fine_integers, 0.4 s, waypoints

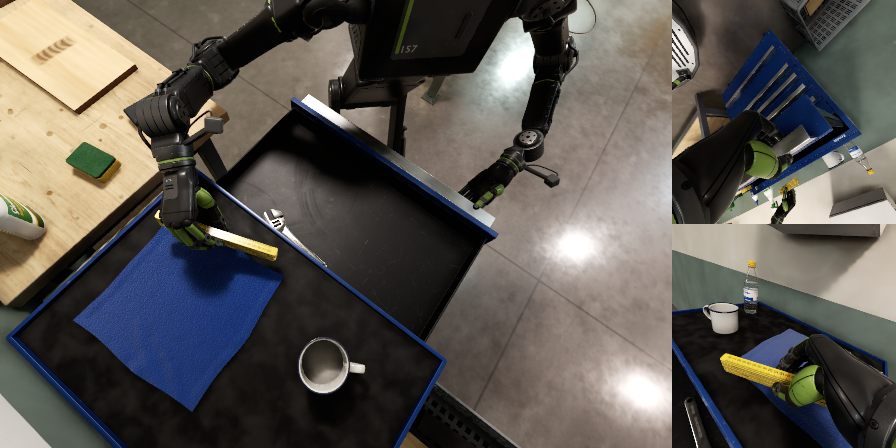R 420 -463 170, 39 37 -84, 90 -34 26, 13, tips 15 31 124, 21 59 126, 4 59 125, -13 57 122, -27 59 109. L 383 125 62, 55 -77 32, -19 26 95, 3, tips 14 -40 123, 18 -60 125, 3 -56 125, -14 -64 123, -29 -67 109. Camera 625 -306 748, -33 11 -94, 14 99 7
41964,-46261,17050,-23673,-17549,-8542,1291,1519,3113,12440,2149,5939,12579,367,5871,12524,-1304,5717,12168,-2742,5896,10880,38336,12460,6209,12057,3813,5401,295,1362,-3982,12322,1797,-5957,12504,289,-5597,12495,-1380,-6413,12265,-2905,-6729,10875

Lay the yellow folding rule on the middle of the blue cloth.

49693,-52394,16194,-25949,-13776,-9590,0,1620,3915,12240,2067,5395,12377,381,5699,12397,-1286,5564,12106,-2750,5845,10876,38461,12598,6304,12114,3915,5344,0,1989,-7383,10423,1964,-3771,11663,369,-5142,12245,-1269,-5518,11963,-2712,-6406,10834
